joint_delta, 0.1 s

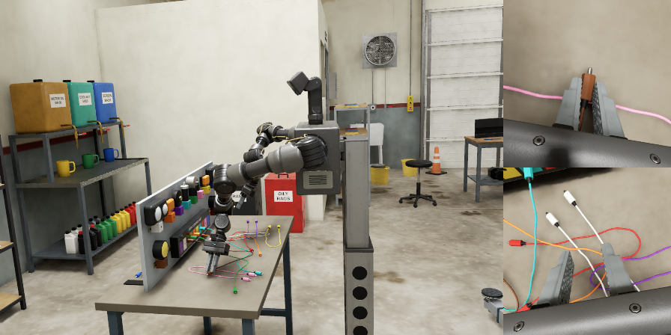R joints 94 52 -123 131 -55 -46 -20, 467 -320 985, 50 0 -87, 0 -100 0, 33. L joints 76 -11 -136 66 -78 -11 69, 513 166 831, 18 56 -81, 95 -31 0, 14. Torso joints 854. Base. Camera 23 1906 1584, 16 -97 -17, -99 -15 -5

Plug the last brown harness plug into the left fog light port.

R501498499501497499504500 L572578554686512474516493 B500500500
